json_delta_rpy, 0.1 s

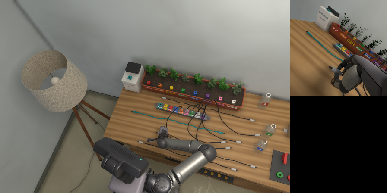R 412 -9 868, 2 26 -97, 100 7 4, 1, tips 14 28 90, 16 48 91, 5 37 58, -8 34 51. Base. Camera -33 -305 2460, 38 27 -89, 33 -93 -15

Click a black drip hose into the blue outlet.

{"arm": {"position": {"x": 6.6, "y": 6.9, "z": 8.9}, "rotation": {"roll": -4.0, "pitch": -0.7, "yaw": 0.7}, "grip": 0.00, "ring": {"ring_x": 0.0, "ring_y": 0.0, "ring_z": -1.6}}}
